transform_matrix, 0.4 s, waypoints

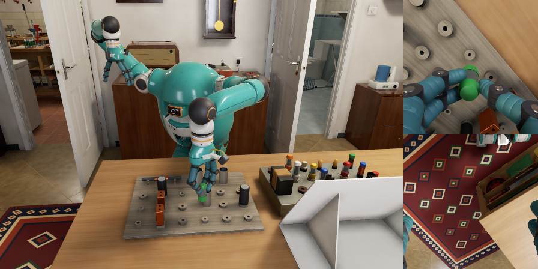R 301 -218 314, 0 0 -100, 0 100 0, 126, tips 0 -75 146, 12 74 147, -12 74 147. L 629 378 136, 0 1 -100, 97 -23 0, 12, tips 0 16 145, 12 -13 147, -12 -15 146. Base. Camera 1225 681 610, -81 -41 -41, -46 89 0
right matrix: -1.000 0.000 0.001 0.301 0.000 1.000 0.001 -0.218 -0.001 0.001 -1.000 0.314; gripper: 0.126; thumb: 0.000 -0.075 0.146; index: 0.012 0.074 0.147; middle: -0.012 0.074 0.147
left matrix: 0.232 0.973 0.000 0.629 0.973 -0.232 0.005 0.378 0.005 -0.001 -1.000 0.136; gripper: 0.012; thumb: 0.000 0.016 0.145; index: 0.012 -0.013 0.147; middle: -0.012 -0.015 0.146
base: 0.000 0.000 0.000

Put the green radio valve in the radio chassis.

right matrix: -1.000 0.001 0.001 0.301 0.001 1.000 0.000 -0.218 -0.001 0.000 -1.000 0.314
left matrix: 0.255 0.967 -0.004 0.566 0.967 -0.255 0.002 0.454 0.001 -0.005 -1.000 0.156; gripper: 0.000; thumb: 0.000 -0.005 0.135; index: 0.012 0.003 0.140; middle: -0.012 0.002 0.139
